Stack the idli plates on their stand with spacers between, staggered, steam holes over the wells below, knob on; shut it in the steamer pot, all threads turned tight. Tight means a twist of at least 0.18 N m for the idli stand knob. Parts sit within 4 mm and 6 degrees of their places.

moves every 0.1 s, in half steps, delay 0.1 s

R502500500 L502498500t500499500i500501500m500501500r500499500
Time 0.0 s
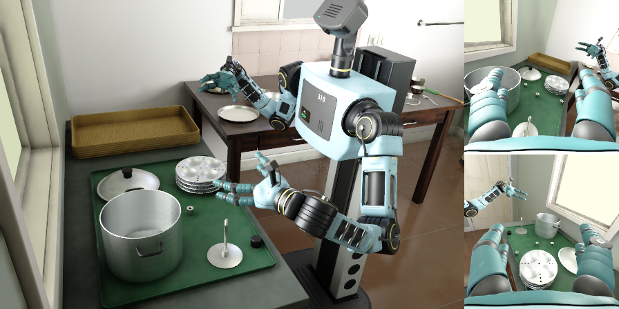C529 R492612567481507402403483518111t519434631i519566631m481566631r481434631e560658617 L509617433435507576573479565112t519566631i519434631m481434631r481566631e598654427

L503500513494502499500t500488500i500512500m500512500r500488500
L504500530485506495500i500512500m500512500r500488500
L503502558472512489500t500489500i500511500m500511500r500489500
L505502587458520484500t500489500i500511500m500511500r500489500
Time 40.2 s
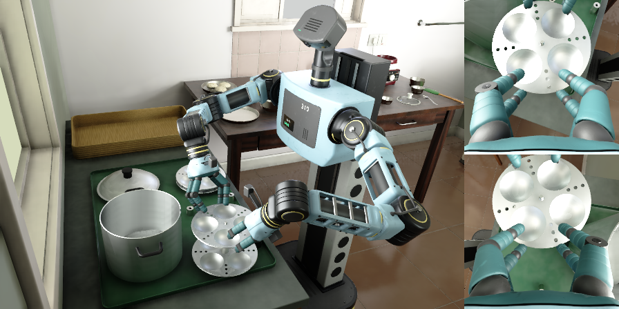C529 R492656454529583452414500448050t519467631i519533631m481533631r481467631e484626555 L514656423464582544577500564050t519533631i519467631m481467631r481533631e604634417

R504570499 L500570508
R504574499 L498572508
R504566501498498500500 L498566508
R504550501 L498550508
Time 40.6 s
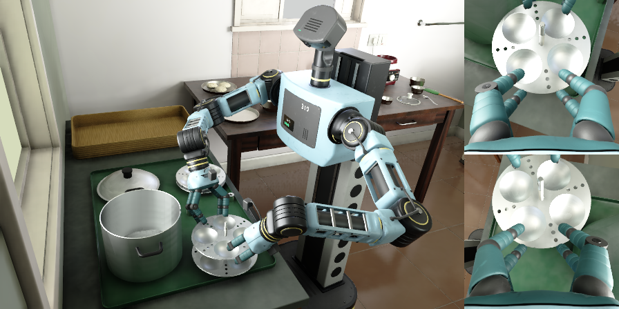C529 R491666454529583452414500448050t519467631i519533631m481533631r481467631e484630556 L514666423464582544577500564050t519533631i519467631m481467631r481533631e606636418

R504534501 L500536508500500502500
R504520499 L500520508
Lm500504500
R504502501 L501502504
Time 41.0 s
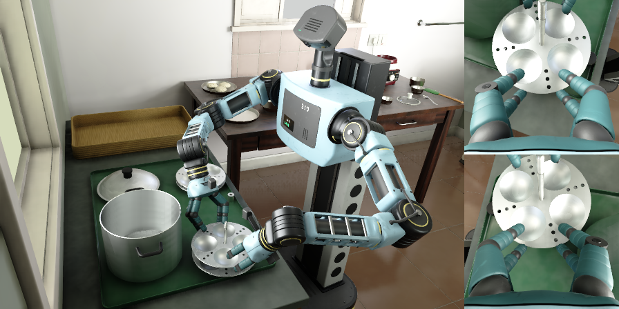C529 R491672454529583452415500448050t519467631i519533631m481533631r481467631e485633557 L514672423463582544577500564050t519533631i519467631m481467631r481533631e607638419

R501500504 L502500502
R501498506 L504500499m500503500
R498498508 L505500497
R495498511m500497500 L508498494r500499499
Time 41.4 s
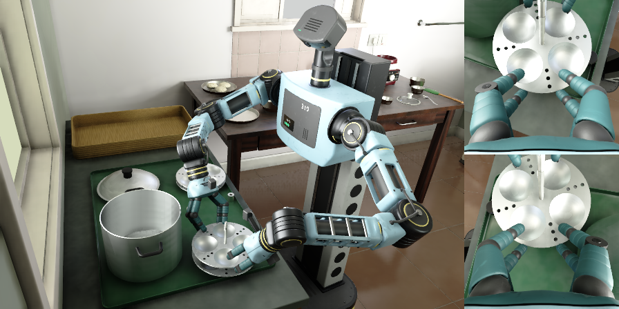C529 R491672455529583452415500448050t519467631i519533631m481532631r481468631e485634557 L514673423463582544577500564050t519533631i519467631m481468631r481533631e608638419

R493498513 L510498492
Rm500501500r500499500 Lm500498500r500501500
Rm500502500
Rr500498500
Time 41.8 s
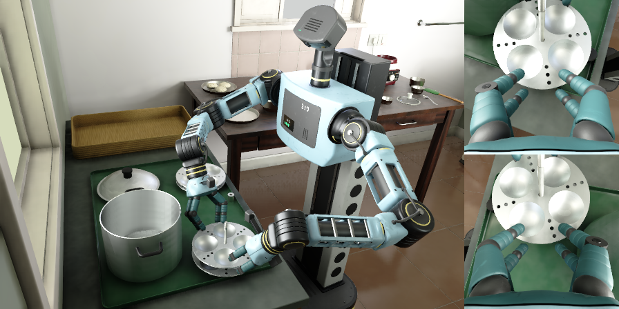C529 R490672456530582452415500448050t519467631i519533631m481531631r481469631e485634558 L515672421463582544577500564050t519533631i519467631m481469631r481532631e608637419

R501500504m500502500
Lm500499500
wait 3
R501498504 L501498504
R499498506 L501498506
hold
hold
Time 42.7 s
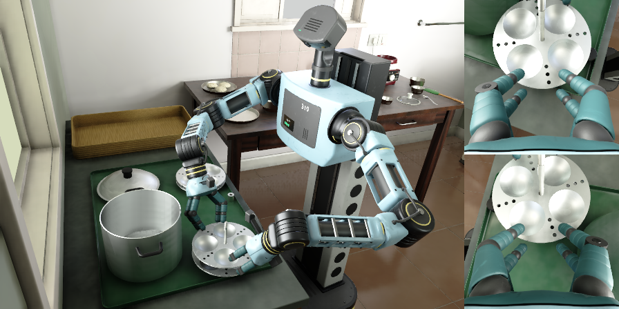C529 R490672456530582452415500448050t519467631i519533631m481533631r481467631e484634559 L515672422463582544577500564050t519533631i519467631m481467631r481533631e609637419

hold
R502498502
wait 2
R495498515500510500500 L502488492500504500500
R485500529500522500500 L504478480500510500500
R472502553498538500500 L508466465500516500500
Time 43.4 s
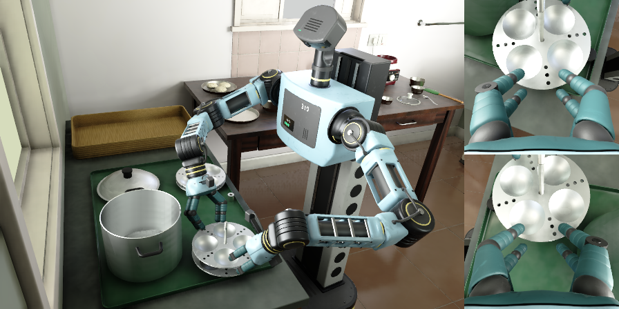C529 R490672457529582452414500448050t519467631i519533631m481533631r481467631e484634559 L515672422463582544577500564050t519533631i519467631m481467631r481533631e608637419

R460504569498552500500 L510458457500520500500
R450504585498564500500 L509460459500520500500
R446506594500572500500 L510464465500518500500
R446506594500572500500 L507476479500512500500
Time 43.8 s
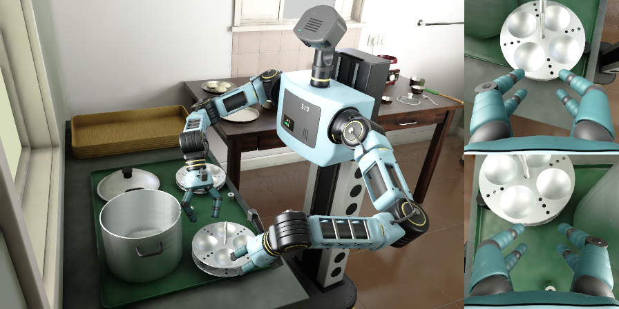C529 R484673466517582445404500470050t519467631i519533631m481533631r481467631e480636572 L517667415468582548583500556050t519533631i519467631m481467631r481533631e604636418

R452506587500568500500
R459504571500556500500
R470502553500542498500
R480500532500526500500
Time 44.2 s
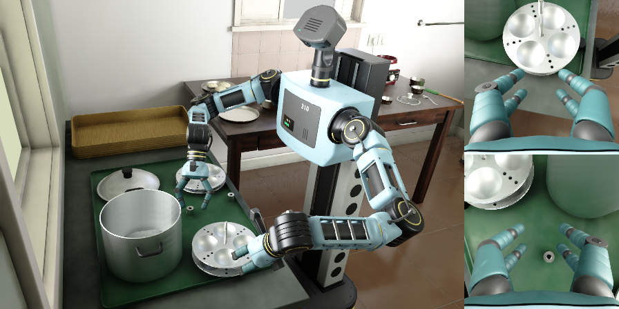C529 R476674478498582443400499503050t519467631i519533631m481533631r481467631e479637587 L517664413470581550586500552050t519533631i519467631m481467631r481533631e601636418

hold
hold
hold
R501500504
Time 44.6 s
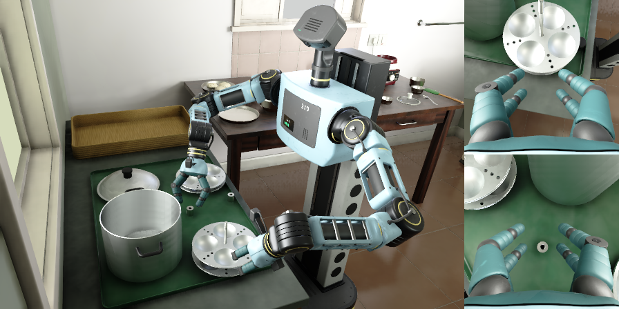C529 R473674483489582444402500518050t519467631i519533631m481533631r481467631e479637590 L517664413470582550586500552050t519533631i519467631m481467631r481533631e601636418

hold
R502502502t500506500i500494500m500494500r500506500
R500512502t500512500i500488500m500488500r500512500
R500524502500500498500t500512500i500488500m500488500r500512500
R500530502t500513500i500487500m500488500r500512500
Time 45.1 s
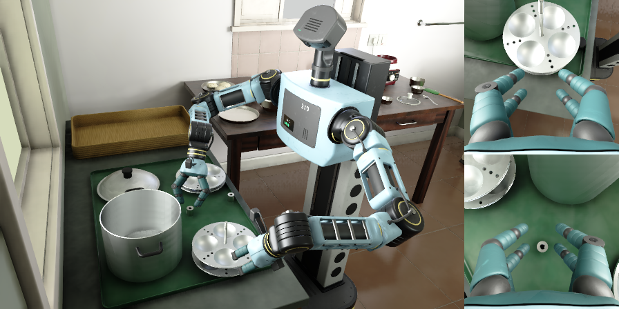C529 R473675483489582444402500518035t519475631i519526631m481526631r481474631e479637590 L517664413470582550586500552050t519533631i519467631m481467631r481533631e601636418

R500532502t500504499i500495499m500496499r500504499
R500528502t500510496i500485495m500485495r500515495
R499526504t500503499i500496499m500496499r500504499
R502518502t500509498i500487496m500487496r500513496
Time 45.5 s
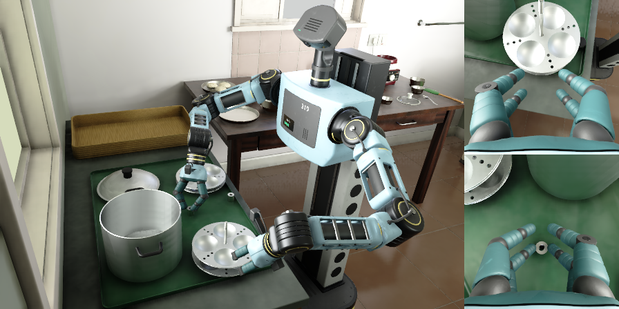C529 R473680483490582444402500518012t519486629i519514629m481516630r481484630e480639590 L517664413470582550586500552050t519533631i519467631m481467631r481533631e601636418

Rt500513495i500481491m500478490r500522490
R502506502t500514493i500480489m500475488r500525488
Rt500506497i500490495m500479491r500520491
Rt500500501i500499500m500488496r500512496
Rt500493503i500510504m500498500r500502500
Rm500498500r500501500
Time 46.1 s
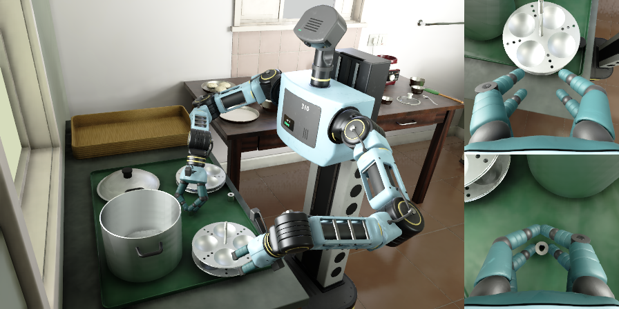C529 R473681483490582444402500518000t519492628i519504626m481516630r481485630e480639591 L517664413470582550586500552050t519533631i519467631m481467631r481533631e601636418

Rt500494502i500509504m500498501r500501501
R500494502r500502501
R502486500t500499501m500497501r500503501
R506474491500498500500m500496500
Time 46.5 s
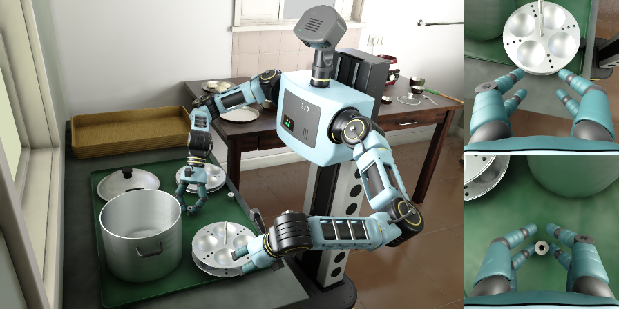C529 R473682483490582444402500518012t519486630i519514631m481517631r481483631e480640591 L517664413470582550586500552050t519533631i519467631m481467631r481533631e601636418

R515466479500496500500r500504499
R525452461500494500500m500495499r500505499
R535438444500492500500
R544426430498488500500m500495498
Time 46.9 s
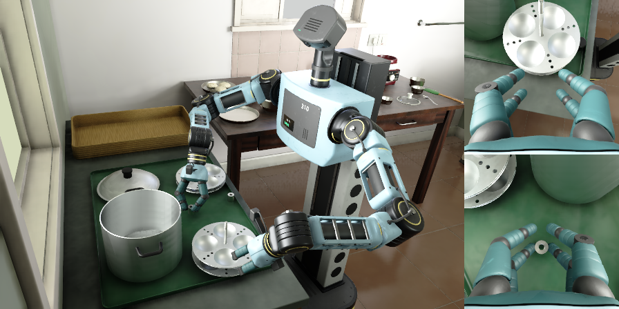C529 R474677480491582444401500517013t519485631i519515631m481517632r481483632e479638588 L517664413470582550586500552050t519533631i519467631m481467631r481533631e601636418

R550416423498486500500r500506498
R553412418498486500500m500494498
R556410414500486500500m500494498
R557412412500486502500r500507497e517458397
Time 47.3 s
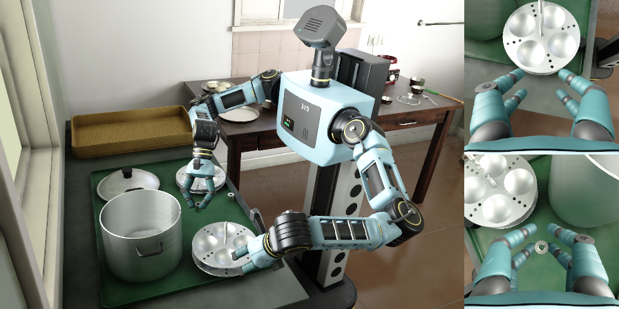C529 R481665469495582443401501510013t519485631i519515631m481516632r481484632e479633575 L517664413470582550586500552050t519533631i519467631m481467631r481533631e601636418

R559416411500486502500m500493497e525458397
R560424407498484500500r500507497e536462393
R563436403498484500500r500507497e544460395
R563454403498484500500m500492497r500508497
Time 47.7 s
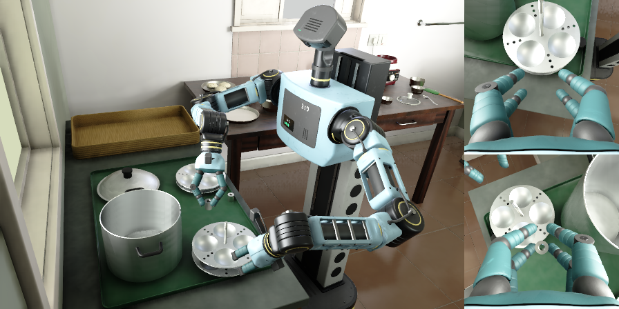C529 R490652454499583444400500503013t519485631i519515631m481516632r481484632e482627559 L517664413470582549586500552050t519533631i519467631m481467631r481533631e601636418

R559472411498486502500
R550486425498488502500
R537494445498490502500m500491497
R522498466r500509497
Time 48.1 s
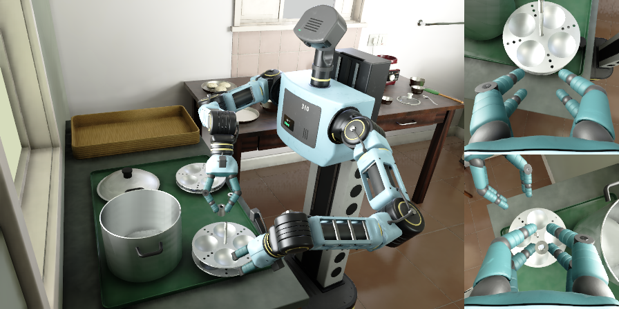C529 R499647440503583444400500494013t519485631i519515631m481516631r481484631e490621545 L517664412470582550586500552050t519533631i519467631m481467631r481533631e601636418

hold
hold
Rm500490497r500510497
hold
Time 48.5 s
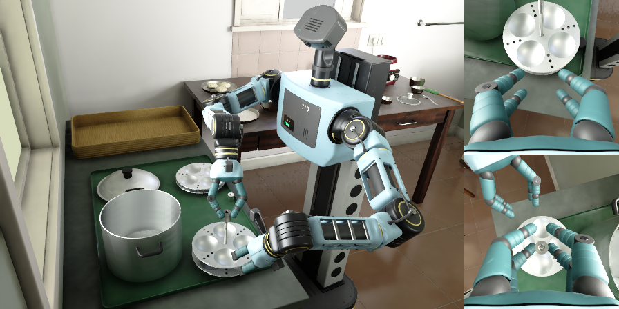C529 R502647435505582443400500492013t519485631i519515631m481516631r481484631e493620541 L517664413470582550586500552050t519533631i519467631m481467631r481533631e601636418

hold
R501506504m500489496
R503514505r500511496
R503520507
R501524504
R501528504
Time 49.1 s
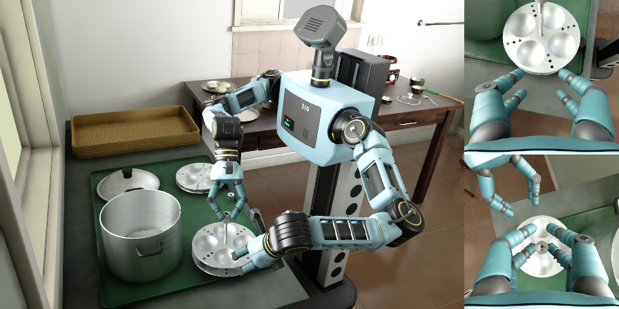C529 R502648435505582443400500492013t519485631i519515631m481516631r481484632e493621541 L517664413470582550586500552050t519533631i519467631m481467631r481533631e601636418

R502536502m500488496r500512496
R501552504
R502566502m500488495
R501572504r500512495
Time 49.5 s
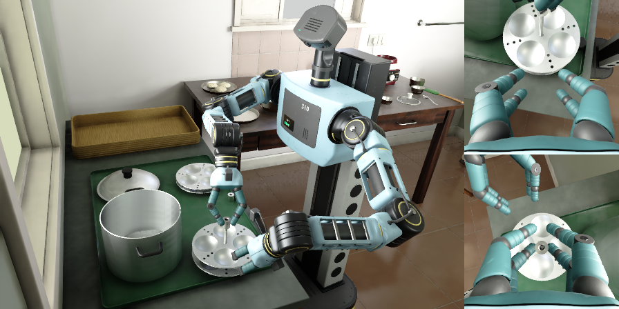C529 R502654435505582443400500492013t519485631i519515631m481516631r481484631e493624542 L517664413470582550586500552050t519533631i519467631m481467631r481533631e601636418

R501568504m500487495
R501554504r500513495
R502536502
R501520504
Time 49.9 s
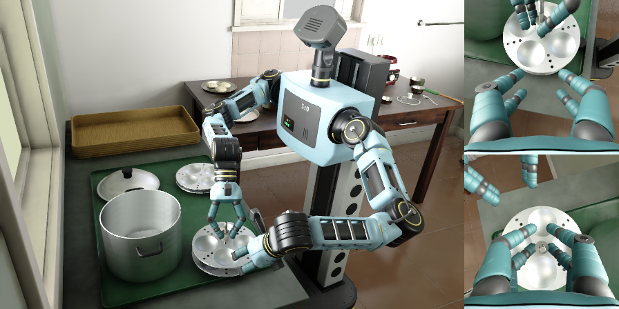C529 R502665435505582443400500492013t519485631i519515631m481516631r481484631e493628543 L517664413470582550586500552050t519533631i519467631m481467631r481533631e601636418

Rm500486495
Rr500513495
hold
Rm500485495
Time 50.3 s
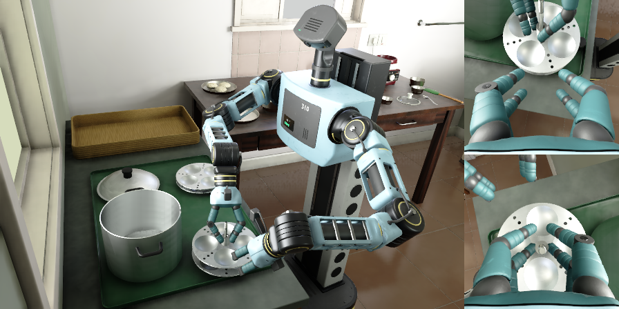C529 R502667435505582443400500492013t519485631i519515631m481516632r481484631e493630543 L517664413470582550586500552050t519533631i519467631m481467631r481533631e601636418

Rr500514495
Rt500494500i500506500m500491495r500507496
Rt500482500i500518500m500505497r500494498
Rm500508497r500490498
Rt500488500m500511498r500488498
R502498502m500512501r500488501
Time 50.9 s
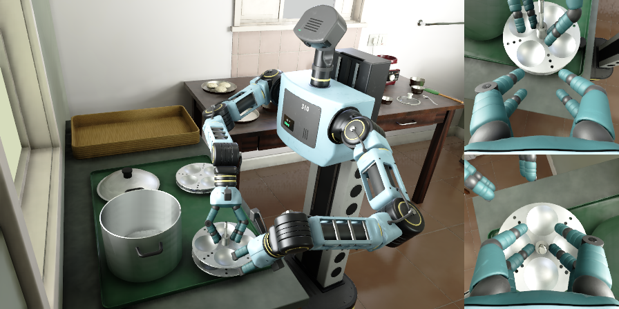C529 R502667435505582443400500492040t519471631i519527632m481519629r481480630e493630543 L517664412470582550586500552050t519533631i519467631m481467631r481533631e601636418

Rm500510502r500491502
Rm500507502r500494502
hold
hold
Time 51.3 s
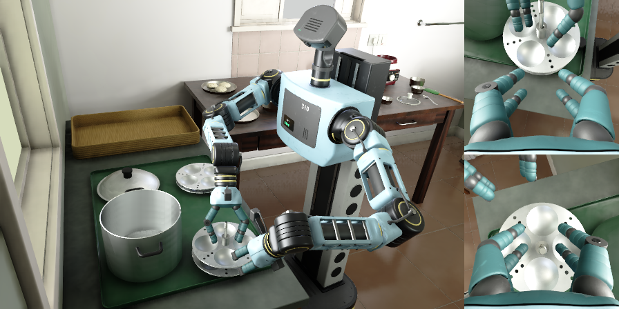C529 R502667435505582443400500492049t519467631i519533631m481532631r481468631e493630543 L517664413470582550586500552050t519533631i519467631m481467631r481533631e601636418

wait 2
R502494502
R501490506 L501498504
R497490522500498500500 L505498522
R490492545500496500500 L509500543
R481496576500492500500 L514498575
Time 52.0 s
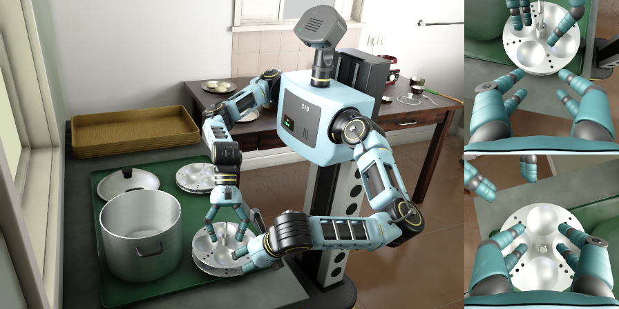C529 R502667435505582443400500492049t519467631i519533631m481533631r481468631e493629543 L517664413470582550586500552050t519533631i519467631m481467631r481533631e602636418

R473496601500488500500e450524587 L518498602
R466498624500486498500 L519498625
R463500637500484498500 L517498641
R461500645500484498500 L507500649
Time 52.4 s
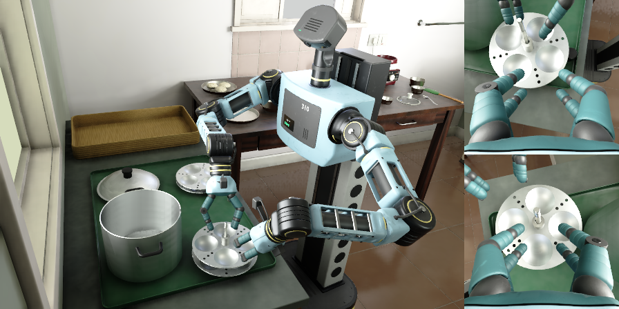C529 R499666446507582443401500488049t519467631i519533631m481533631r481467631e485632556 L519664423470582549585500552050t519533631i519467631m481467631r481533631e609634418

R461500647502484500500 L499498651
R461500647502484500500 L486500651
R461500647502484500500 L476498650
R461500647502482498500 L468498649e426564518
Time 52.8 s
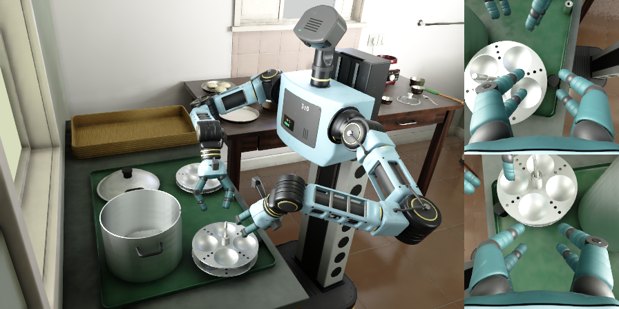C529 R492666471512582444402500479049t519467631i519533631m481533631r481467631e479635577 L520664449470582549585500552050t519533631i519467631m481467631r481533631e611635419

R460500649500482498500 L465498648
R460500649500482498500 L461498647
R460500649500484500500 L459498647
R461500647502484500500 L453500645
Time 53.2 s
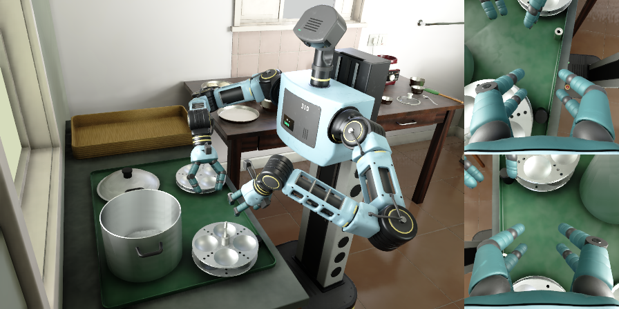C529 R486666493517582445405500470049t519467631i519533631m481533631r481467631e479634599 L514665471471582549586500552050t519533631i519467631m481467631r481533631e599645422

R461500647502486500500 L446504640
R463502647502488498500 L435508633
R463504647 L424512626e375532572
R463504647500494498500 L421514615e382524576
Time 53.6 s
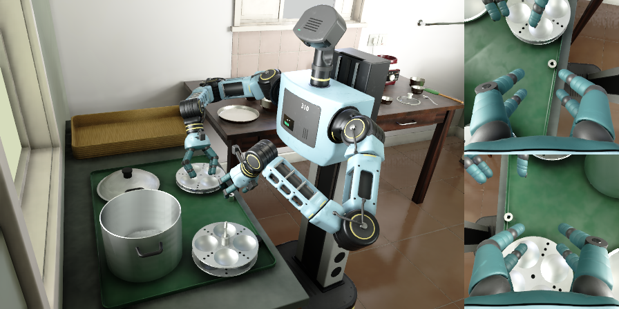C529 R480666516521582447407500463049t519467631i519533631m481533631r481467631e485630620 L506665493471582549586500552050t519533631i519467631m481467631r481533631e581652429

R461506645 L423514604498500502500e397516575
R464506640 L434512584
R467506628 L449510562
R474504605 L469506536
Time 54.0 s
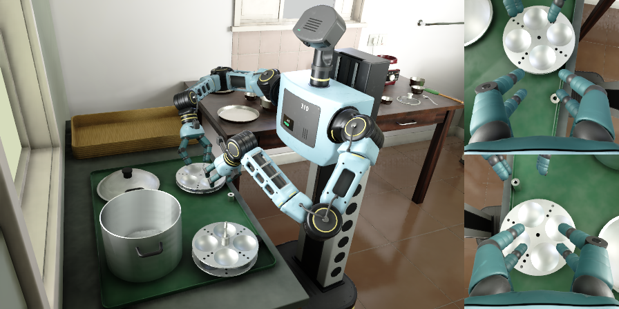C529 R475667536523582447408500461049t519467631i519533631m481533631r481467631e496622636 L495667508471582549586500551050t519533631i519467631m481467631r481533631e564655440

R480502580
R487500548
hold
hold
